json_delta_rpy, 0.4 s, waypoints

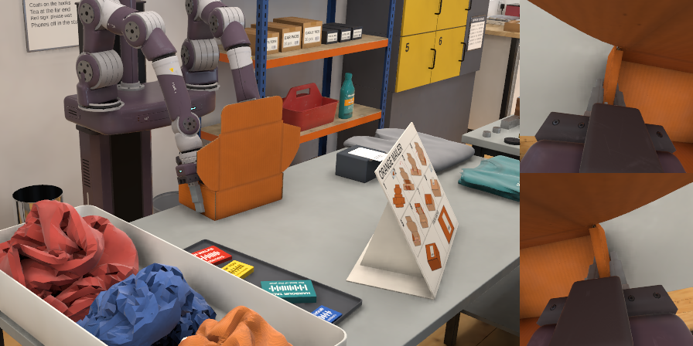R 449 -141 22, 35 -3 -93, -9 -100 0, 16. L 464 93 25, 38 -3 -92, -9 -100 0, 14. Base. Camera 1691 -1250 731, -64 68 -34, 72 69 3

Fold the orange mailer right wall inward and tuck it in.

{"right": {"position": {"x": 1.5, "y": -1.2, "z": 1.0}, "rotation": {"roll": -0.3, "pitch": -1.2, "yaw": 0.6}, "grip": 0.12}, "left": {"position": {"x": 0.6, "y": 0.2, "z": -0.1}, "rotation": {"roll": 0.1, "pitch": -0.1, "yaw": 0.0}, "grip": 0.13}, "base": {"forward": 0.1, "left": 0.0, "turn_left": 0.0}}
